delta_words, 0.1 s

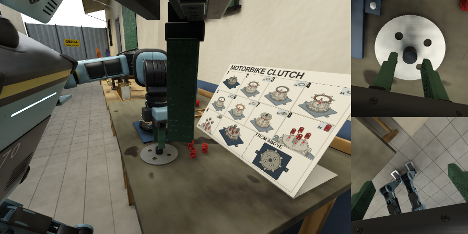R -4 55 60, 0 100 0, -14 0 -99, 110. L -49 260 455, -1 100 0, 42 1 -91, 36. Base. Camera 307, 0 36 93, 100 -1 0

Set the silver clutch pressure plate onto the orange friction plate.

R right 0 L down 19 tipaway 0
